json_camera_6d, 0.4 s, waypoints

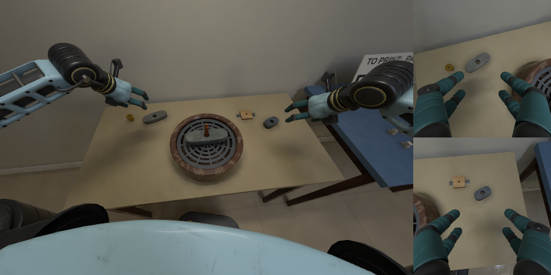R 334 -81 485, -1 8 100, 100 -3 1, 75, tips 18 -45 131, 19 46 131, -19 45 131, -19 -45 131. L -271 -136 522, 8 9 99, 99 13 -9, 61, tips 19 39 131, 19 -39 131, -19 -39 131, -19 39 131. Base. Head 7 56. Camera 564, 0 -56 -83
{"right": {"position": [0.334, -0.081, 0.485], "rotation": [-0.026, -0.996, 0.084, 1.000, -0.026, 0.008], "gripper": 0.075, "thumb": [0.018, -0.045, 0.131], "index": [0.019, 0.046, 0.131], "middle": [-0.019, 0.045, 0.131], "ring": [-0.019, -0.045, 0.131]}, "left": {"position": [-0.271, -0.136, 0.522], "rotation": [0.138, -0.987, 0.080, 0.987, 0.130, -0.090], "gripper": 0.061, "thumb": [0.019, 0.039, 0.131], "index": [0.019, -0.039, 0.131], "middle": [-0.019, -0.039, 0.131], "ring": [-0.019, 0.039, 0.131]}, "base": [0.000, 0.000, 0.000], "head": [0.123, 0.978]}

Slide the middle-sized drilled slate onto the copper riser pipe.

{"right": {"position": [0.332, -0.093, 0.535], "rotation": [-0.161, -0.987, 0.032, 0.982, -0.157, 0.101], "gripper": 0.107, "thumb": [0.018, -0.061, 0.131], "index": [0.019, 0.062, 0.131], "middle": [-0.019, 0.061, 0.131], "ring": [-0.019, -0.061, 0.131]}, "left": {"position": [-0.270, -0.139, 0.557], "rotation": [0.305, -0.952, 0.020, 0.934, 0.295, -0.201], "gripper": 0.072, "thumb": [0.019, 0.044, 0.131], "index": [0.019, -0.044, 0.131], "middle": [-0.019, -0.044, 0.131], "ring": [-0.019, 0.045, 0.131]}, "base": [0.000, 0.000, 0.000], "head": [0.124, 0.978]}
